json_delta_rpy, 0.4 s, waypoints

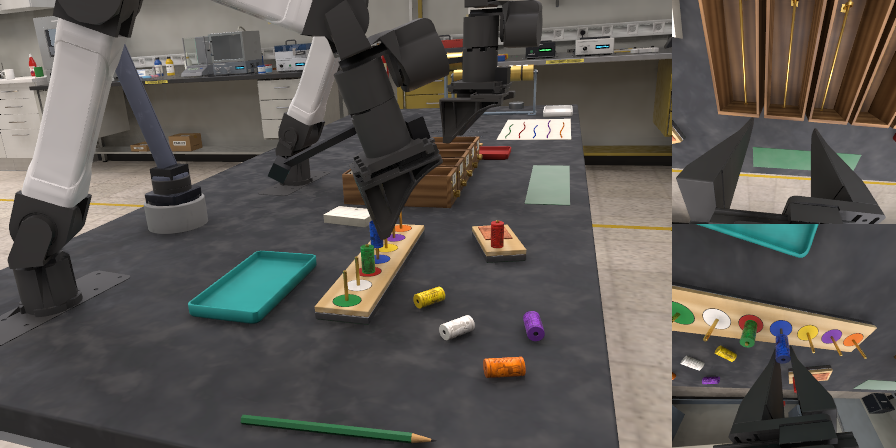R 410 -86 57, 26 17 -95, -53 85 1, 15. L 398 294 108, -2 0 -100, 2 100 0, 75. Camera 672 -710 287, -44 84 -31, 90 44 -7

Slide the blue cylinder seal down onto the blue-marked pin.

{"right": {"position": {"x": 0.2, "y": 0.1, "z": -17.8}, "rotation": {"roll": 0.1, "pitch": 0.3, "yaw": -0.1}, "grip": 0.06}, "left": {"position": {"x": 0.0, "y": -0.1, "z": 0.0}}}
